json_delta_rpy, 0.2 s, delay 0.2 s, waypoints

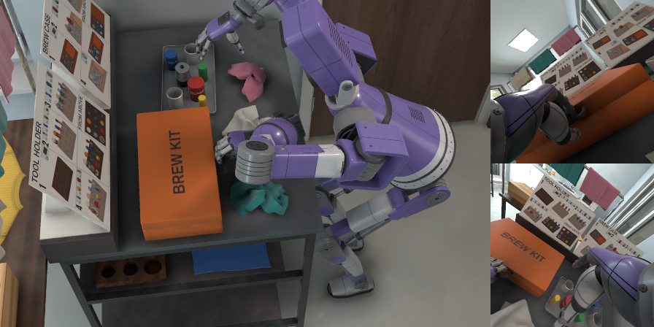R 440 -179 1089, 0 0 -100, 100 0 0, 96, tips 15 -12 123, 21 106 124, 4 106 125, -13 107 122. L 462 14 860, 59 4 -81, -80 -6 -59, 20, tips 15 -29 124, 21 -65 126, 4 -62 125, -13 -65 121. Base. Camera 523 1233 2507, -6 -58 -81, -99 12 -2

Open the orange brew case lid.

{"right": {"position": {"x": 0.6, "y": -0.2, "z": -0.2}}, "left": {"position": {"x": 2.0, "y": -0.2, "z": 0.0}, "rotation": {"roll": -0.1, "pitch": 0.6, "yaw": 0.2}, "grip": 0.11, "thumb": {"thumb_x": 0.0, "thumb_y": -5.0, "thumb_z": 0.0}, "index": {"index_x": 0.0, "index_y": 6.0, "index_z": 0.0}, "middle": {"middle_x": 0.0, "middle_y": 2.9, "middle_z": 0.5}, "ring": {"ring_x": 0.0, "ring_y": 5.0, "ring_z": 0.0}}, "base": {"forward": -0.2, "left": -0.2, "turn_left": 0.0}}
